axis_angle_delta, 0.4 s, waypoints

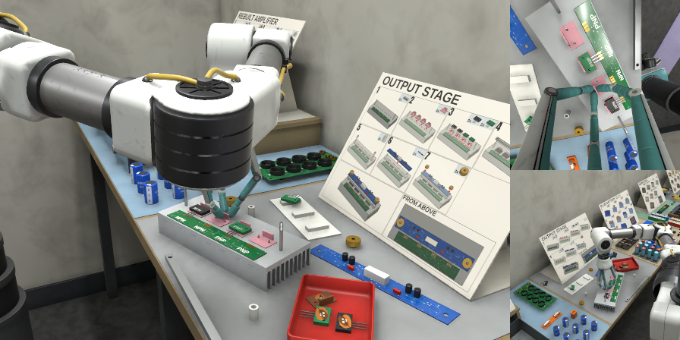R 392 -298 839, -9 -3 -100, -65 76 3, 6, tips 0 -10 199, 9 5 199, -8 2 199. Base. Camera -59 -1003 1246, 55 75 -36, 80 -59 0

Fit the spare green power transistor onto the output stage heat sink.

position: 0.0 0.0 0.5; rotation: 0.06 0.05 1.00 1.0; gripper: 1.4; thumb: 0.0 -0.3 0.1; index: 0.3 0.2 0.0; middle: -0.4 0.3 0.1
base: 0.0 0.0 0.0
